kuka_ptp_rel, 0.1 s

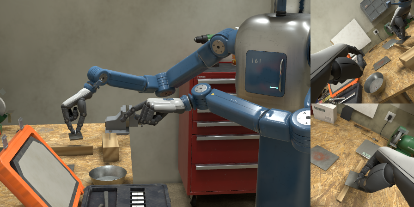R joints -13 55 27 103 49 -68 40, 611 -718 114, 15 22 -96, 79 -62 -1, 0, tips 21 54 176, 23 78 178, 9 64 89, -14 61 80, -31 60 72. L joints 63 11 -87 113 3 -61 66, 610 -300 191, 39 -36 -85, -59 61 -53, 0, tips 46 -111 134, 41 -155 172, 8 -57 91, -14 -54 83, -31 -53 77. Torso joints 326. Camera 1780 754 698, -74 -63 -24, -65 76 0

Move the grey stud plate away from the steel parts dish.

R: PTP_REL {A1 -1.13, A2 -0.46, A3 2.20, A4 -0.85, A5 -0.29, A6 -0.26, A7 -0.06}
R: GRIP(0.2)
